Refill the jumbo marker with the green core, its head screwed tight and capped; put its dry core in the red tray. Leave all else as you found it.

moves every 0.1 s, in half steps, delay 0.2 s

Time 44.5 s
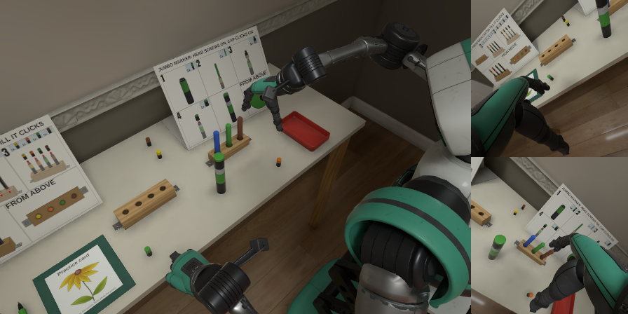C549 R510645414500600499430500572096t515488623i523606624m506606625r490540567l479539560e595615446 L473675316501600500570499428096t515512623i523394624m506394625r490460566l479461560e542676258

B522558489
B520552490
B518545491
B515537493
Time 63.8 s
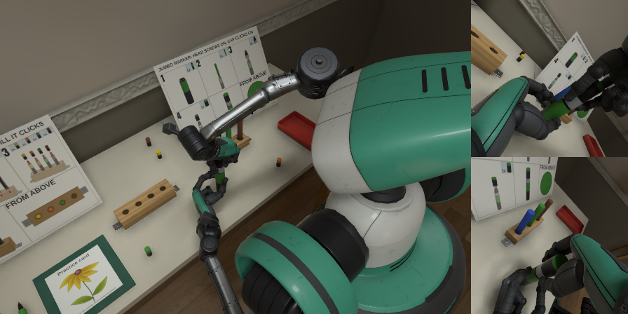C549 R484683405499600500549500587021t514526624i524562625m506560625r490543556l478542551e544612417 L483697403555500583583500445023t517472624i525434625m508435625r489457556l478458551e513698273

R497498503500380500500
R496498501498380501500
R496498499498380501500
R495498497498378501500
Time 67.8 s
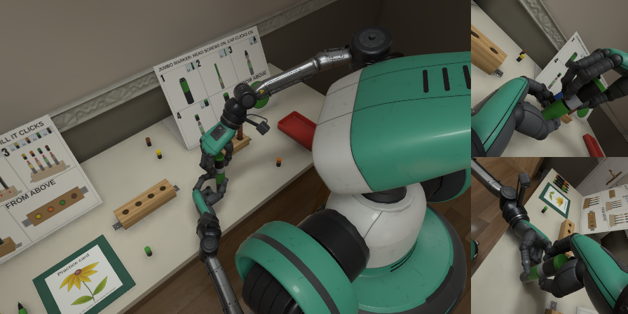C549 R483683404500600500417500445027t515525624i524567626m507567625r490540566l478539560e579612438 L483697403555500583583500445023t516472624i525435625m508435625r489457556l478458551e513698273

R500500500t502514496i499494497m499494497r500500498l501500498
R500500500502492499500t503525492i498490496m499490495r500500497 Lt503462483m497521490
R500498500502474499500t503528491i498487496m499487495l501501497
R500498500500450500500r500500497
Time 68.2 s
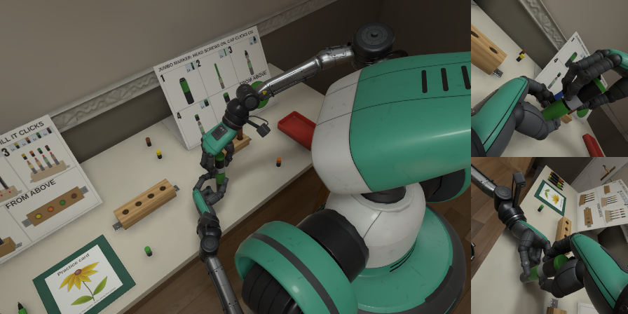C549 R483683404500600499415500447024t515526624i524565625m506565625r490540565l478539559e580611437 L483697403556500583583500444023t516472624i525435625m508435625r489457556l478458551e512698273

R500498500499418498500i498486496m500487495r500500497l501500498
R500498500499394498500l500500498 Lm501520491
R499498498498384501500i498485495r500500497l500500498
R500498500498380501500
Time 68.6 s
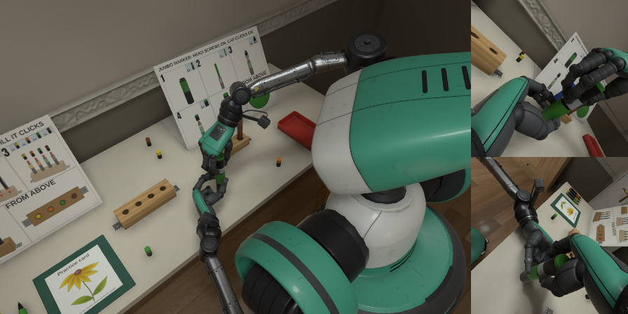C549 R483683404501600501438501422021t515529624i524565625m505565625r490540562l479540556e576618438 L483697403555500583583501445023t516472624i524435625m504435625r489457556l478458551e513698273

R502498499499378498500i498486495r500501497l500501498
R500498500501378497500
R500496500501380497500
R501496502502380499500r500501498l500501498
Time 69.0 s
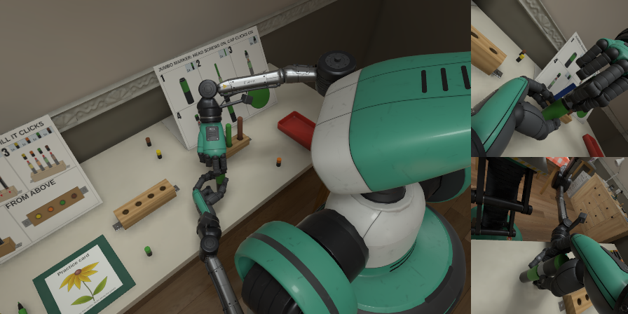C549 R483683404499600500518500402021t515528624i524564625m506565625r490540559l479540554e557626430 L483697403555500583583501445023t516473624i524435625m504435625r489457556l478458551e513698273

R501496504502380499500
R501496504504378499500e457470447
R501496502504378499500r499502499
R501496504504378499500
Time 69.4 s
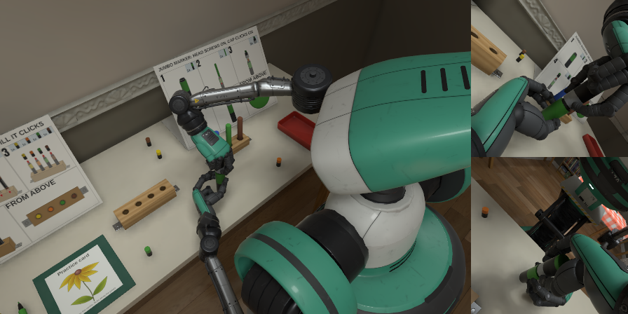C549 R483683404499600498587500450021t515528624i524564625m506565625r490542556l478541551e541626416 L483697403555500583583501445023t516473624i524435625m504435625r489457556l478458551e513698273

R501496504504380499500e506478506 Lt502462483i497520492
R500496506502380499500t501526490e521488525
R497496505502378499500e528470529
R497496505503378501500e537442528
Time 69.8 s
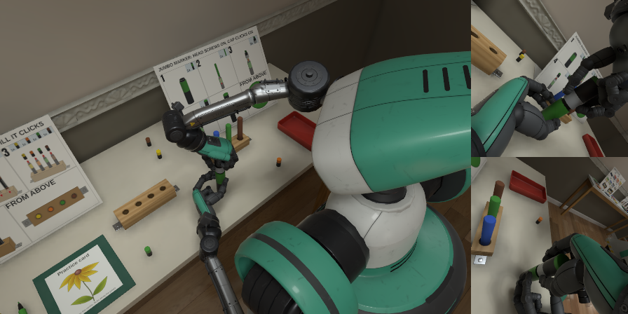C549 R483683404500600499594501534021t515528624i524564625m506564625r490543556l478542551e539620412 L483697403556500583583501444023t516473624i524435625m504435625r489457556l478458551e513698273

R501496504503380501500
R501496504502380499500
R499496504500380500500
R499498503500380500500
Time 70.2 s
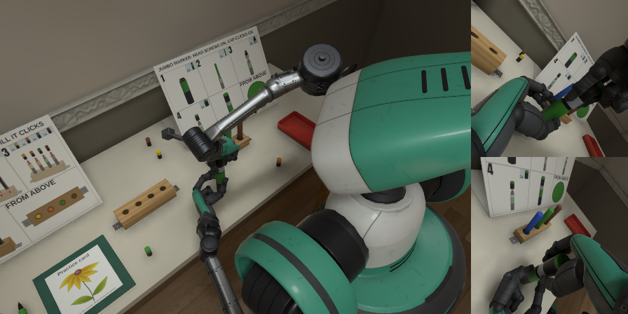C549 R483683404500600499534501594021t514528624i524564625m506565625r490543556l478542551e546611419 L483697403555500583583500445023t516473624i525435625m504435625r489457556l478458551e512698273

R500498500500380500500
R500498500498378501500 Lt501462483
R500496500498378501500
R500496500499386503500
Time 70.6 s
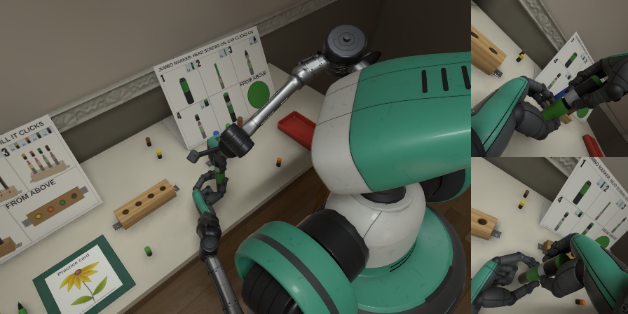C549 R483682404501600500450501587021t514528624i524564625m506565625r490543556l478542551e561606429 L483697403555500583583500445023t516472624i525435625m504435625r489457556l478458551e512698273

R500494500499410503500
R500494500497438503500
R500494500497468503500t504526491
hold
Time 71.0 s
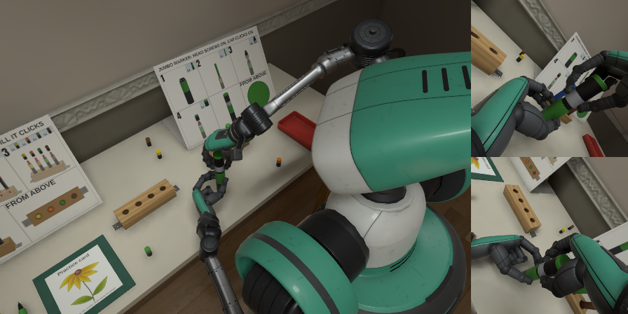C549 R483682404501600501403501526021t513528624i524564625m506565625r490543556l478542551e578608436 L483697403555500583583500445022t516473624i525435625m504435625r489457556l478458551e512698273

hold
R498500501500500500500
hold
Lt500462483m502520490
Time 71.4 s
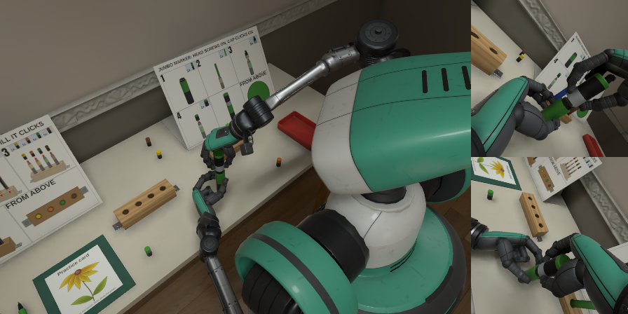C549 R483681404500600500401500512021t513528624i524564625m506565625r490543556l478542551e581608437 L483697403555500583583500445022t516473624i525435625m504435625r489457556l478458551e512698273

R501494502500502500500t505526491
R501478502500508500500
R504464501500516500500 Li496520492m497519491
R516462503500528500500
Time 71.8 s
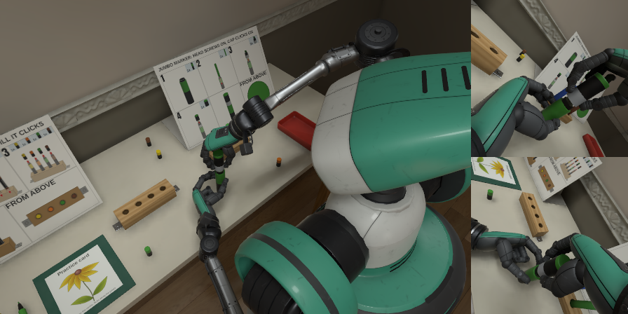C549 R483681404500600500401500512021t514528624i524564625m506565625r490543556l478542551e581608437 L483697403556500583583500444022t516473624i525435625m508435625r489457556l478458551e512698273

R534476508500538500500e520474496
R561512514500546500500
R580542518500550500500
R589558521499552498500 Lm500520490
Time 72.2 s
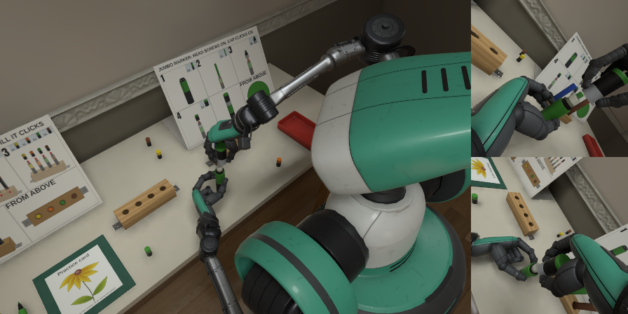C549 R486674405500600500405500531021t515528624i524564625m506564625r490543556l478542551e583604436 L483697403555500583583500445023t515472624i524435625m505435625r489457556l478458551e512698273

R585560521499552498500
R573564516502552499500
R554568512502550499500
R536570507501548497500
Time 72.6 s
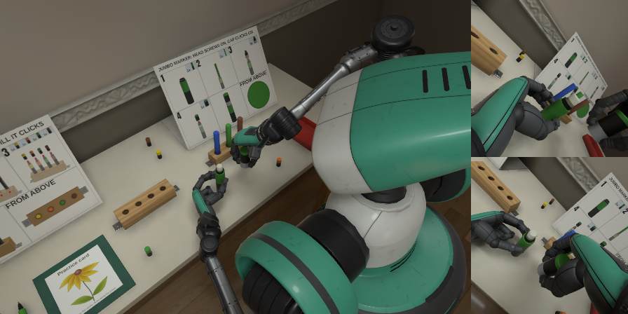C549 R504684409500600499422500563021t515528624i524564625m506564625r490543556l478542551e591608438 L483697403555500583583500445022t515473624i524435625m504435625r489457556l478458551e512698273

R520566504499542498500
R509562501500528500500e454534496
R502552499500516500500
R500538500
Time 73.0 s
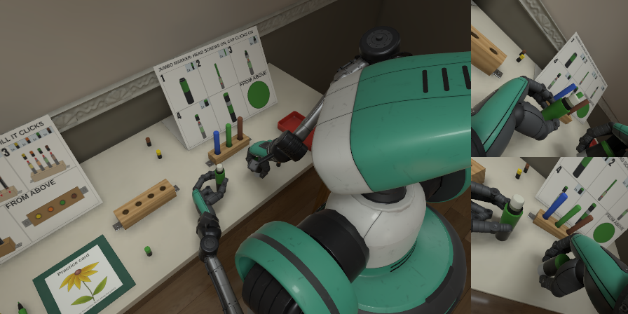C549 R512698411500600500448500586021t515528624i524564625m506564625r490543556l478542551e585615440 L483697403555500583583500445022t515473624i524435625m504435625r489457556l478458551e512698273

R500526500
R500520500
R500514500t502517495i498491498m500492497
R500508500t500504499i499498499m500498499
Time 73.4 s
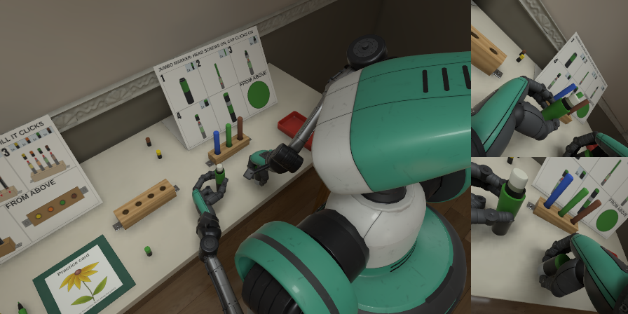C549 R513707411500600499454500589021t515528624i524564625m506564625r490543556l478542551e580620439 L483697403555500583583500445022t515473624i524435625m504435625r489457556l478458551e512698273

Rt500499500i500501500m500501500
Rt500499500i500501500m500501500
Rt500499500i500502500m500502500
Rt500498500i500502500m500502500
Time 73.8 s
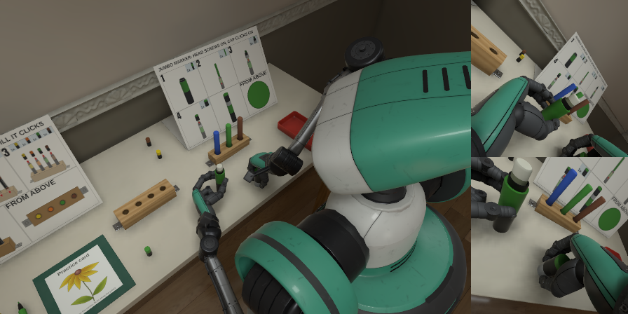C549 R513709411500600500454500589023t515527624i524565625m506565625r490543556l478542551e580621439 L483697403555500583583500445022t515473624i524435625m504435625r489457556l478458551e512698273

Rt500494500i500507500m500507500r500499502l500499501
Rt500492500i500509500m500508500r501496504l500499503
Rt500494500i499507500r500499505
Rm501503500r500499503l501499505
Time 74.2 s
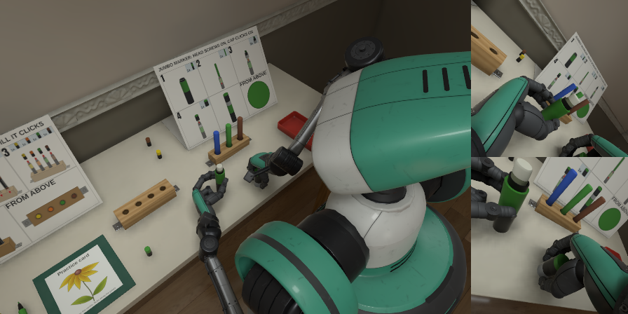C549 R513709411500600500454500589029t515524624i524568625m506569625r490543556l478541551e580621439 L483697403555500583583500445022t515473624i524435625m504435625r489457556l478458551e512698273

R498496501r500501505
R500482500500506500500l500500503
R500462500500512500500l500500502
R501438502502522499500r500500502l500500502
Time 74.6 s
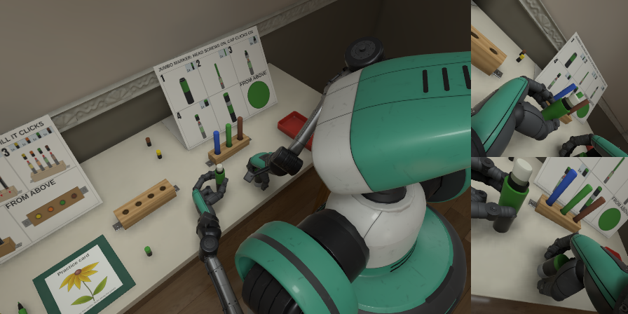C549 R513709411500600500454500589042t515518624i523575625m506575625r490541561l478540556e580621439 L483697403555500583583500445022t515473624i524435625m504435625r489457556l478458551e512698273

R499418503502530499500
R498404501499536498500r500499501
R493400498499540498500t500502500i500498500m500497500r500499501l501499501
R473406494500544500500t500503500i500499500m500498500e462458481
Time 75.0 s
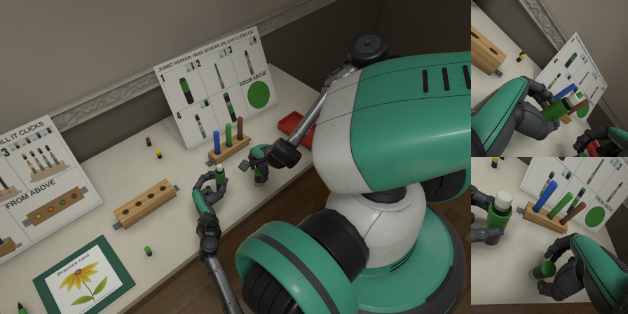C549 R513697411499600500468500595042t515518624i523575625m507575625r490541565l478540559e580616439 L483697403555500583583500445022t515473624i524435625m504435625r489457556l478458551e512698273

R448420490500544500500t501512498i500495499m499494498r500500499l501500499e436450464
R423446483501542497500t500503500i500497500m500498500r499500500l501500500e408442444
R406470478501542497500t501507499i500496500m500496499r500500499l500500499e393456430
R404486477500540500500t500497501i500500501m500501501r500500501l500500501e397484431
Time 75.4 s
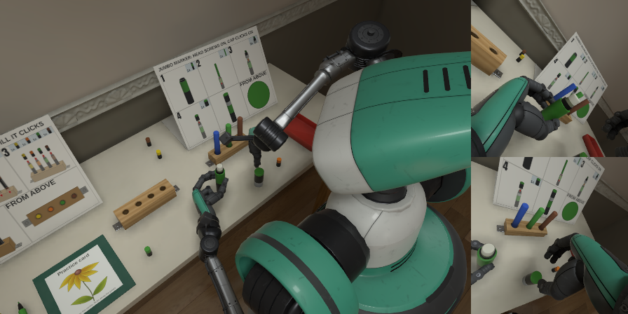C549 R508678410499600500498500600036t515522624i523573625m506572625r490540566l479539559e573607434 L483697403555500583583500445022t515473624i524435625m504435625r489457556l478458551e512698273

R413492478500536500500t500504500i500498500m500498500l499500500e414512442
R434496484501526502500t499497501i500501500m500501501l500500501e437518455
R455498490501516502500 Lt500462484i497521492m501521490
R475498495i500501500
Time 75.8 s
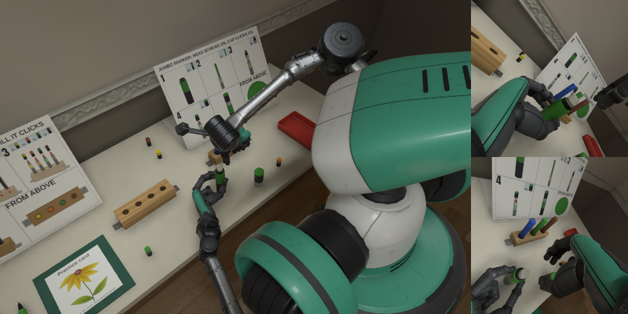C549 R489673405501600500526500596030t515525624i523571625m506570625r490540566l479539559e552603421 L483697403555500583583500445022t515473624i524435625m504435625r489457556l478458551e512698273

Rt500498500
hold
hold
hold
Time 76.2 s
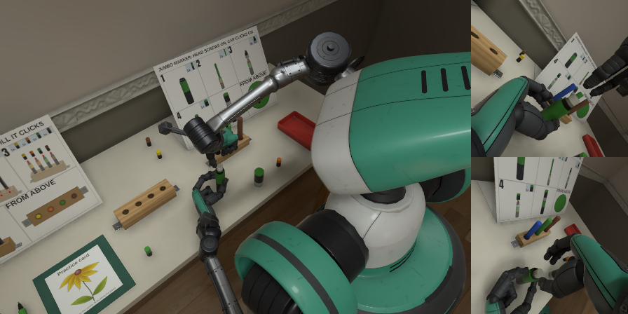C549 R482673404500600500533500594032t515523624i523571625m506570625r490540566l479539560e547605416 L483697403555500583583500445023t514473624i523435625m505435625r489457556l478458551e512698273

hold
R499498503
hold
hold
hold
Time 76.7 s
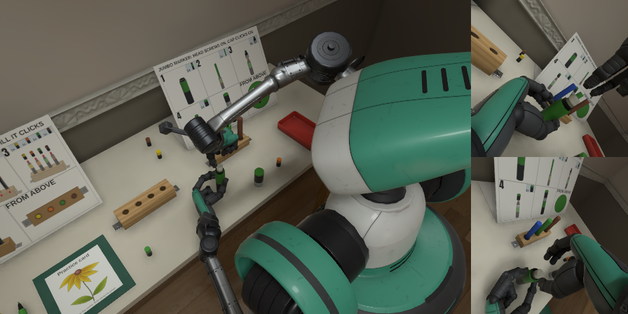C549 R482673404500600500533500594033t515523624i523571625m506570625r490540566l479539560e547605417 L483697403555500583583500445023t514473624i523436625m505435625r489457556l478458551e512698273

R500514500
R502530499
R502536499
R500534500
R499530498
